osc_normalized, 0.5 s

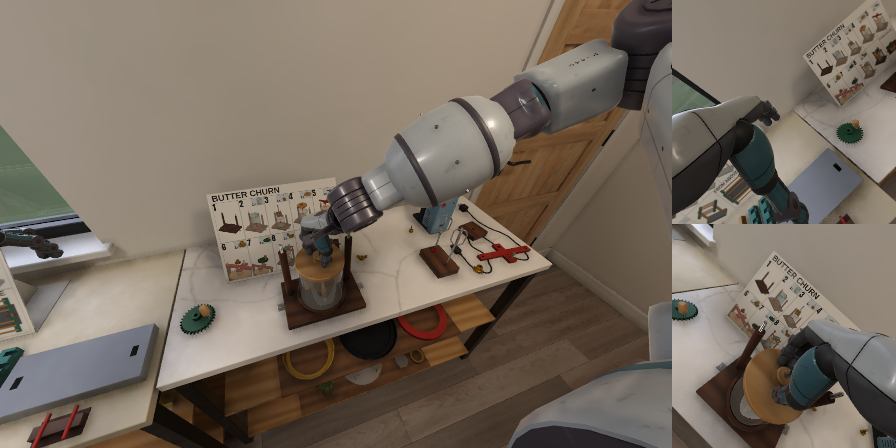R 580 -119 199, 0 0 -100, 96 26 0, 40, tips 21 28 153, 34 88 155, 8 90 154. L 558 446 314, 0 0 -100, -97 26 0, 119, tips 21 28 143, 30 -144 145, 6 -144 146. Base. Head -18 40. Camera 137 -26 678, 73 -24 -64, -31 -95 0

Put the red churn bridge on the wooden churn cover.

[0.000, 0.000, 0.025, 0.000, 0.000, 0.000, 0.12, 0.000, -0.010, 0.000, 0.000, 0.011, 0.000, 0.000, 0.009, 0.000, 0.000, 0.000, 0.000, 0.000, 0.000, 0.000, -1.00, 0.000, 0.000, 0.000, 0.000, 0.000, 0.000, 0.000, 0.000, 0.000, 0.000, 0.000, 0.000, 0.000, 0.000]
